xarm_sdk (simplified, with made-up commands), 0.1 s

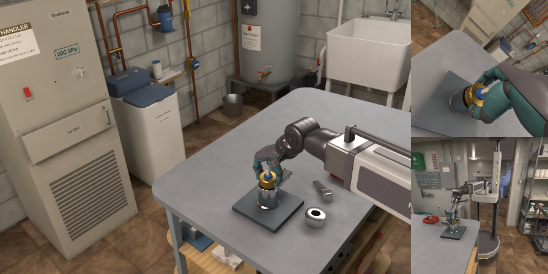R 680 -13 997, -1 -6 -100, 100 3 -1, 43, tips 13 19 122, 26 77 123, 7 77 123, -8 28 69, -16 30 59. Camera 75 590 1678, 71 -47 -53, -59 -80 -9
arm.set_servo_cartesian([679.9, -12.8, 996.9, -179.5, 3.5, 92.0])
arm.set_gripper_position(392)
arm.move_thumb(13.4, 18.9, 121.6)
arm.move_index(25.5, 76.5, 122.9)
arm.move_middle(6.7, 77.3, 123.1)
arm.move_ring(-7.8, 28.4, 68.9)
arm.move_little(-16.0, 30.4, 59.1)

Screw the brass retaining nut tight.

arm.set_servo_cartesian([680.6, -14.4, 997.9, -179.7, 4.0, 80.5])
arm.set_gripper_position(257)
arm.move_thumb(18.4, 36.0, 117.6)
arm.move_index(23.2, 66.0, 121.3)
arm.move_middle(6.2, 65.5, 119.9)
arm.move_ring(-7.8, 28.4, 64.9)
arm.move_little(-16.0, 30.4, 57.1)
